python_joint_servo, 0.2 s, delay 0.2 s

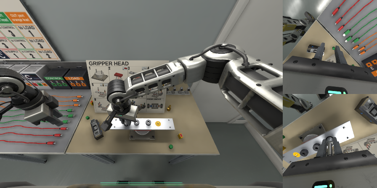R joints 87 0 -105 101 -96 76 -64, 312 71 940, 0 0 -100, 25 97 0, 21. L joints 89 90 -100 130 -97 82 163, 301 350 990, 0 0 -100, 84 54 0, 34. Torso joints 490. Base. Head 0 49. Camera 118 0 1360, 66 0 -75, 0 -100 0
right.servo_j([1.519, 0.007, -1.840, 1.755, -1.672, 1.318, -1.123])
right.gripper.move(0.021)
left.servo_j([1.558, 1.569, -1.738, 2.266, -1.688, 1.428, 2.850])
left.gripper.move(0.034)
torso.move(0.490)
base.move(0.000, 0.000, 0.000)
head.move(0.000, 0.851)

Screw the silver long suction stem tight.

right.servo_j([1.485, 0.017, -1.809, 1.756, -1.700, 1.352, -0.229])
right.gripper.move(0.000)
head.move(0.000, 0.850)
